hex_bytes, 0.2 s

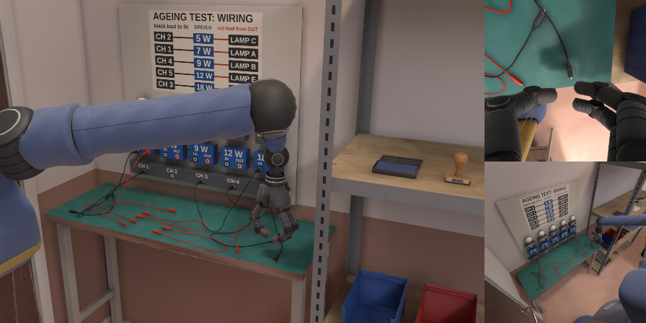R 91 736 1443, -4 100 -6, 80 0 -60, 24, tips 0 -24 159, 15 23 160, -15 23 160. Base. Camera 817, 0 32 95, 100 0 0

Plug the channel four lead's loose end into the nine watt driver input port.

8028078037FC7EB659D76800800800800800800800800800800800800
